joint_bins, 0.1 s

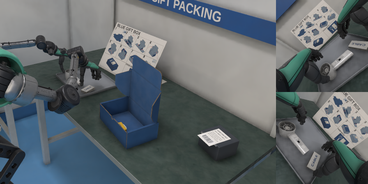R joints 58 8 -48 73 19 -76 38, 633 -7 67, -1 0 -100, 100 9 -1, 84, tips 15 -3 124, 21 96 125, 4 96 125, -12 96 122, -27 96 107. L joints 59 41 -56 84 50 -45 16, 657 165 76, 21 -8 -97, -90 38 -22, 69, tips 15 -5 124, 21 -89 125, 3 -89 125, -12 -89 122, -27 -89 109. Torso joints 249. Base. Camera -343 -1054 817, 70 51 -49, 62 -78 6

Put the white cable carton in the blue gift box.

127 128 128 127 127 130 128 223 128 128 128 128 128 128 128 128 128 128 128 128 128 128 128 126 127 128 127 126 130 129 182 128 128 128 128 128 128 128 128 128 128 128 128 128 128 128 128 128 128 128
